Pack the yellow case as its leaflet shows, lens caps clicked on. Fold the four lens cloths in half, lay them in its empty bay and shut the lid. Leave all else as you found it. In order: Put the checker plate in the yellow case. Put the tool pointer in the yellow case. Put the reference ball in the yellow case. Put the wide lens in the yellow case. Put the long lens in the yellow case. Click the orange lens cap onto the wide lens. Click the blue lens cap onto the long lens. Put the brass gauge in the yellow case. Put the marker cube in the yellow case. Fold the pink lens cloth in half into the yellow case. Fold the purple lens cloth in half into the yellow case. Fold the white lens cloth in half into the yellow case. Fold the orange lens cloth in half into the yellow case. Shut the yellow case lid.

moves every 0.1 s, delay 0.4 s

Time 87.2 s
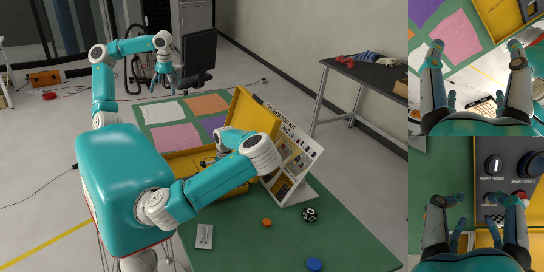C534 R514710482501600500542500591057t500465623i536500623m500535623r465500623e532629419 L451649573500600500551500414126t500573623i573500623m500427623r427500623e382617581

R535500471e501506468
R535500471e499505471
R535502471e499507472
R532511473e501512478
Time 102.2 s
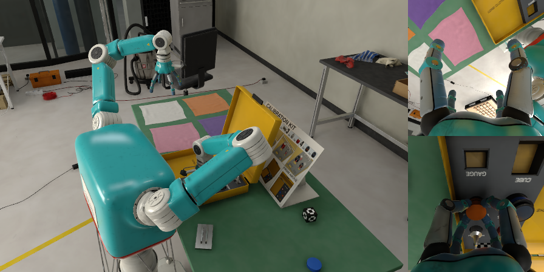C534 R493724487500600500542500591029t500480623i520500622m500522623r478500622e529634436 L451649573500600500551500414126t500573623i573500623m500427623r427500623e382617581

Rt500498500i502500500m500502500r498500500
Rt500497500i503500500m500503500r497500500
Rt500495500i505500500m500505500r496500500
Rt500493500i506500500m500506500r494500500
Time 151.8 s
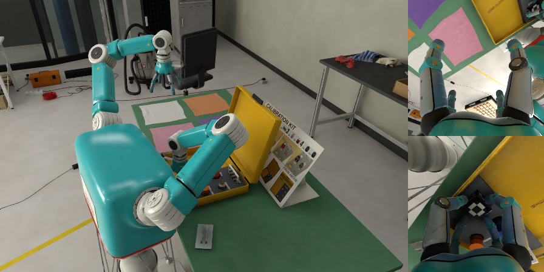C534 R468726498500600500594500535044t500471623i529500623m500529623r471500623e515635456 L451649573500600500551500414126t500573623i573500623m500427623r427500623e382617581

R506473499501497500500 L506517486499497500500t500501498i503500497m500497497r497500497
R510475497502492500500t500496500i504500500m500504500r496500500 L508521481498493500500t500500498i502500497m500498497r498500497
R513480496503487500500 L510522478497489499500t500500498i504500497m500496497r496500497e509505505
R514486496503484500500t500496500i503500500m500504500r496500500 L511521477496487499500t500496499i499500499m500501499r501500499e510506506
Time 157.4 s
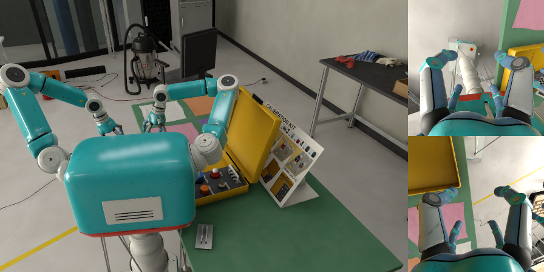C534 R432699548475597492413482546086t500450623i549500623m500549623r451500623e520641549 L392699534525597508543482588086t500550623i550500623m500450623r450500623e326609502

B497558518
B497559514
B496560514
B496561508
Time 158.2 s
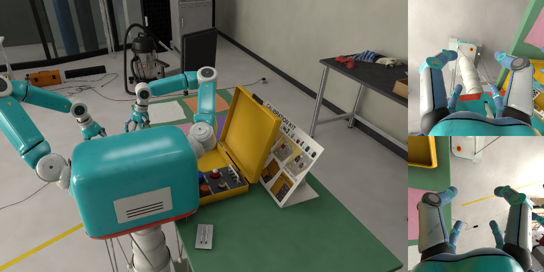C534 R415699550478597487406482528086t500450623i549500623m500549623r451500623e498641572 L379699529523597513524482595086t500550623i550500623m500450623r450500623e320609481

hold
hold
hold
hold
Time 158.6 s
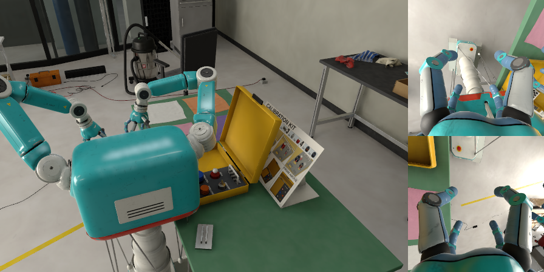C534 R415699550478597487405482526086t500450623i549500623m500549623r451500623e498640572 L378699528522597513523482596086t500550623i550500623m500450623r450500623e320609479

B500500500
R500494499e500508504 L500494499e493503502
R500486498e499514507 L500486499e483506503
R501479499e499514507 L501479499e478507505
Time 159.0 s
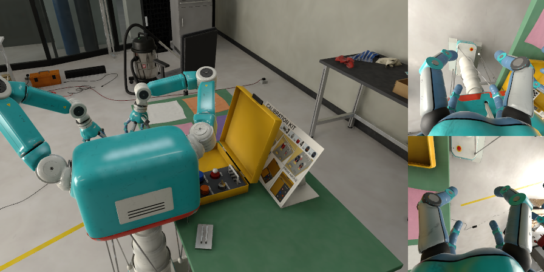C534 R415699550478597487405482526086t500450623i549500623m500549623r451500623e497640573 L378699527522597513522482596086t500550623i550500623m500450623r450500623e320609479

R501476499e498509506 L501476499e477508506
R501476499e497506504 L500476500e478510508
R500481500e496504503 L500481500e480512511
R500490500e496509502 L500490500e483519512
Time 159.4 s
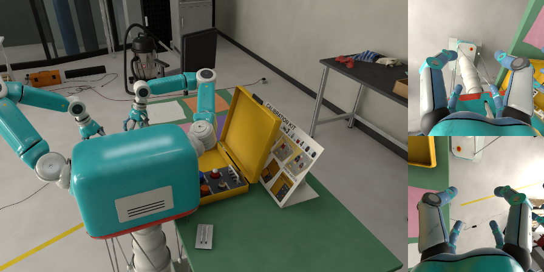C534 R414696549478597487405482526086t500450623i549500623m500549623r451500623e497643574 L378696527522597513522482596086t500550623i550500623m500450623r450500623e317610479

Re497510502 Le489520509
hold
hold
hold
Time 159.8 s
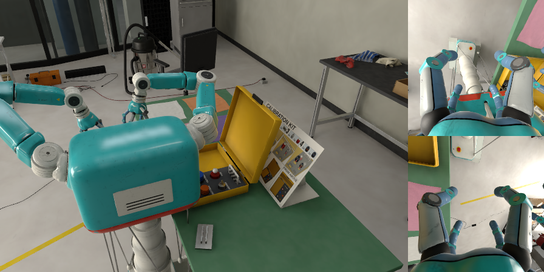C534 R415687549478597487405481526086t500450623i549500623m500549623r451500623e496646576 L378686527522597513522482596086t500550623i550500623m500450623r450500623e308614482

R500498499 L500498498
B502500499
B508500500
B516500502
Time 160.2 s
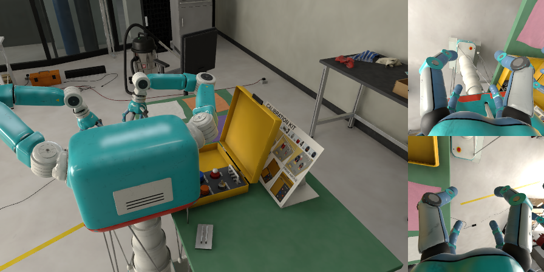C534 R415686550478597487405482526086t500450623i549500623m500549623r451500623e495649577 L378686527522597513522482596086t500550623i550500623m500450623r450500623e305619485

B524500503
B532500503
B539501502
B545501502
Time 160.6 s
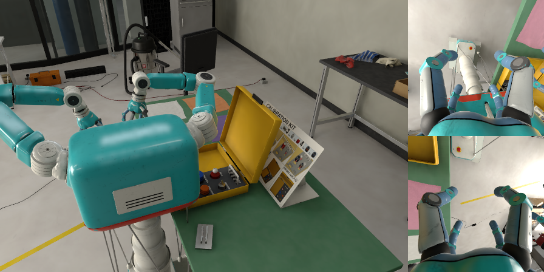C534 R414686551477597487405481526086t500450623i549500623m500549623r451500623e494649578 L378686528522597513522482596086t500550623i550500623m500450623r450500623e304619486

B552501501
B558501502
B562501503
B566501502
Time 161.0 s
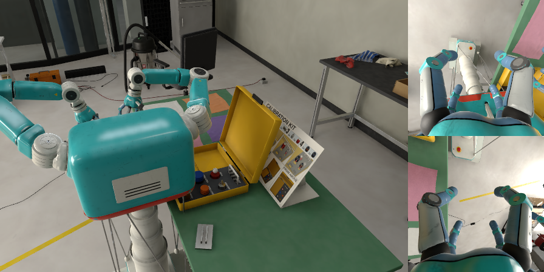C534 R406686565478597486404481523086t500450623i549500623m500549623r451500623e487649592 L370686541522597514520482596086t500550623i550500623m500450623r450500623e299619495

B569501502
B572501503
B571501503
B572501503
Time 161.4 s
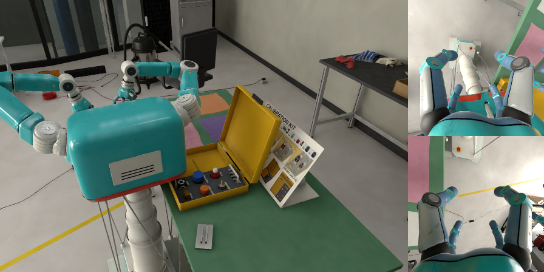C534 R394686588478597486404481520086t500450623i549500623m500549623r451500623e474649616 L359686563522597514517482597086t500550623i550500623m500450623r450500623e290619513

B570501502
B568501502
B567501501
B562501501
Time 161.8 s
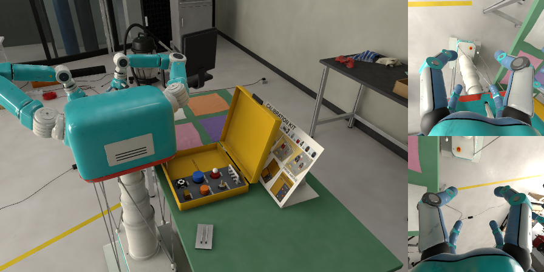C534 R378686615479597485403482517086t500450623i549500623m500549623r451500623e458648646 L344686589521597515513482597086t500550623i550500623m500450623r450500623e277619537

B558501500
L501498498 B552501499
B545501498
B539502497
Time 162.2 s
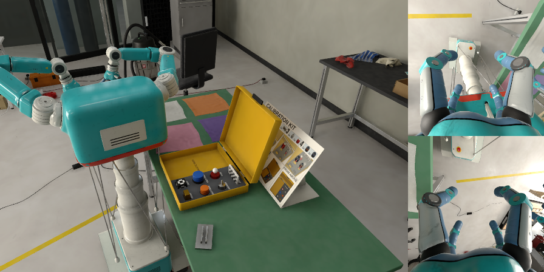C534 R363686640479597484403482514086t500450623i549500623m500549623r451500623e442648674 L330686614521597516510482598086t500550623i550500623m500450623r450500623e264619559

R501498498 B532502495
B524502492
B516502490
hold
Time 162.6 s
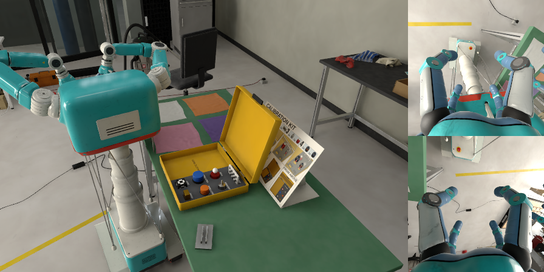C534 R351686658480597484402482512086t500450623i549500623m500549623r451500623e428648695 L318686631520597516508482598086t500550623i550500623m500450623r450500623e253619576

hold
hold
hold
hold
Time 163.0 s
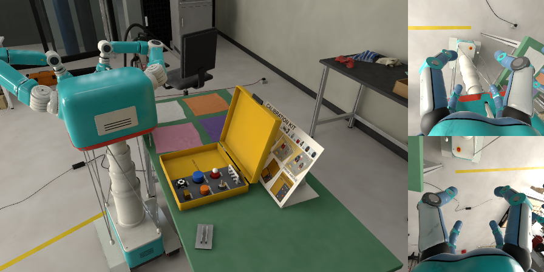C534 R346686666480597483402482511086t500450623i549500623m500549623r451500623e422648705 L314686639520597516508482598086t500550623i550500623m500450623r450500623e248619584

hold
hold
B500500500
B500500498
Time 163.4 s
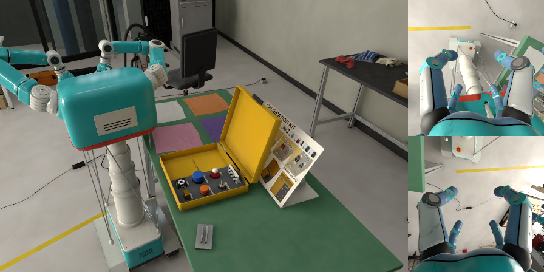C534 R347686666480597484403481512086t500450623i549500623m500549623r451500623e423648704 L314686639520597516509482598086t500550623i550500623m500450623r450500623e248619586

B500500493
B500500487
B500500481
B500499476
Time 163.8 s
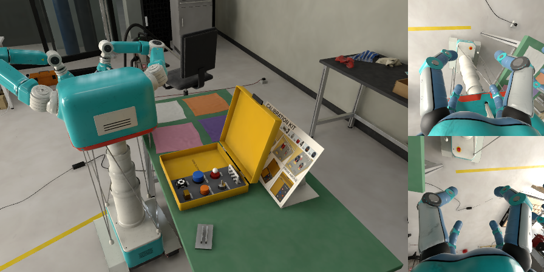C534 R347686666480597484403481512086t500450623i549500623m500549623r451500623e423649704 L314686639520597516509482598086t500550623i550500623m500450623r450500623e248619586

R501499500 B500498470
B500497465
L501499500 B500496460
B501495455
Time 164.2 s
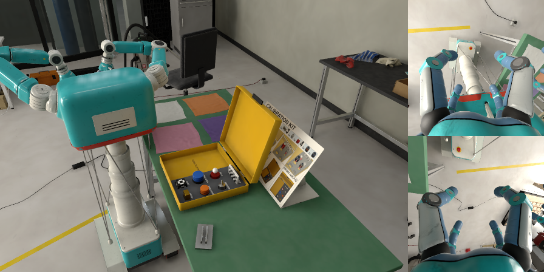C534 R350686667479597485403481516086t500450623i549500623m500549623r451500623e427648702 L316686641521597515513482597086t500550623i550500623m500450623r450500623e248619590

B501493449
B500492445
B500490442
B500488438
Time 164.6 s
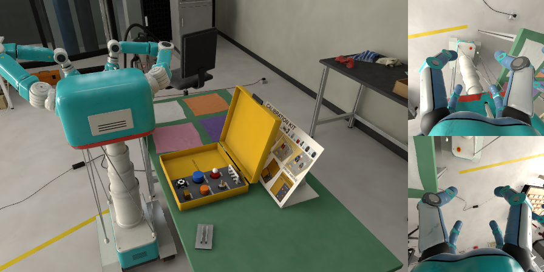C534 R357686669478597487405481525086t500450623i549500623m500549623r451500623e438649696 L321686646522597513522482596086t500550623i550500623m500450623r450500623e248619603

R501499500 B501486434
L501499500 B501484430
B501481429
B501479425
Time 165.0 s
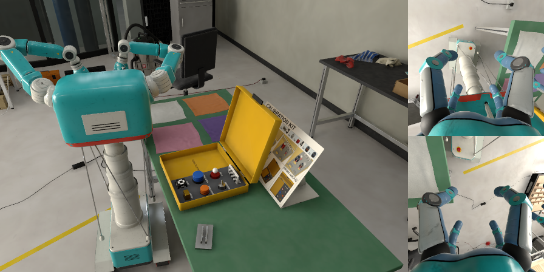C534 R372686671476597491411481542086t500450623i549500623m500549623r451500623e453649685 L332686655524597509539482590086t500550623i550500623m500450623r450500623e251619623

B502477421
R501499500 B504474418
L501499501 B505472419
B505469428
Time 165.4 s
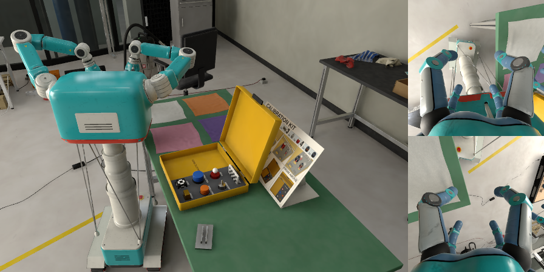C534 R386686670474597496421481558086t500450623i549500623m500549623r451500623e471649667 L344686662526597504555482582086t500550623i550500623m500450623r450500623e260619648

B505466435
B504463431
B504461430
B504458432
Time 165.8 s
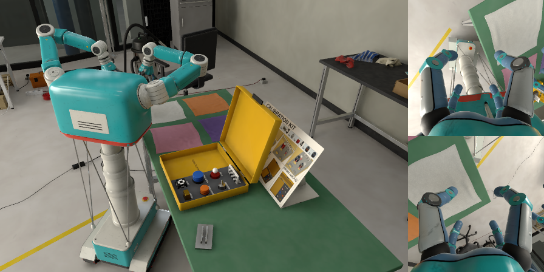C534 R409686664474597504442481579086t500450623i549500623m500549623r451500623e487649639 L367686669526597496577482561086t500550623i550500623m500450623r450500623e280619678

L499499499 B504455435
B503452438
B502449439
B502447440
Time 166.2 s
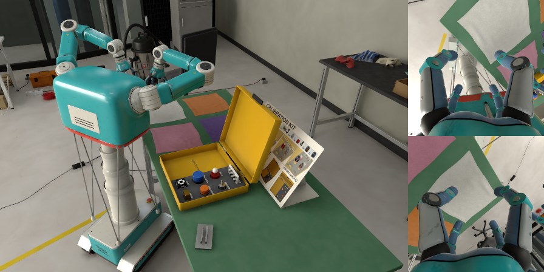C534 R426686655476597510463481591086t500450623i549500623m500549623r451500623e496649611 L387686671524597490590482540086t500550623i550500623m500450623r450500623e304619701

B502444445
B502441447
B501439449
R500499499 B501436452
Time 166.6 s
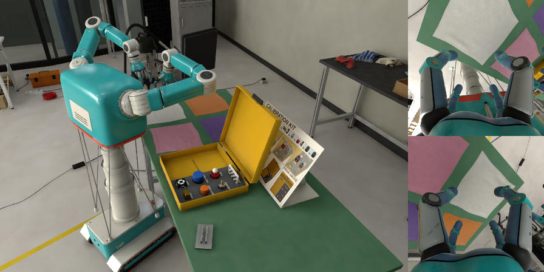C534 R441686643479597516487481597086t500450623i549500623m500549623r451500623e497649583 L406686668521597484597482517086t500550623i550500623m500450623r450500623e335619718

L500499499 B501434457
B500432460
B499429464
B499427469
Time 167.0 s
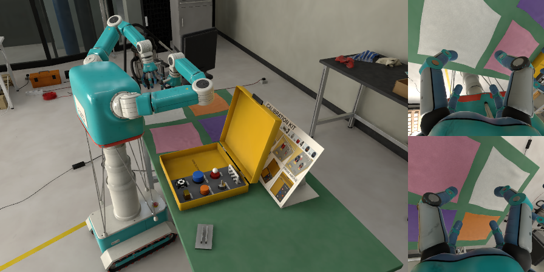C534 R452686631483597520508481598086t500450623i549500623m500549623r451500623e493649559 L423686662517597480598482495086t500550623i550500623m500450623r450500623e364619726

B499425475
B498423479
B498422484
L498498500 B498420486
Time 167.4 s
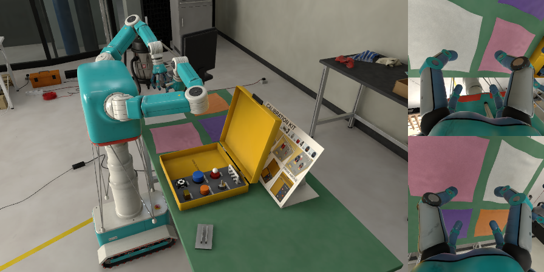C534 R459686619487597522525481595086t500450623i549500623m500549623r451500623e487649540 L436686655513597478596482478086t500550623i550500623m500450623r450500623e391619728

B498420476
B498421461
B500421458
B503420470
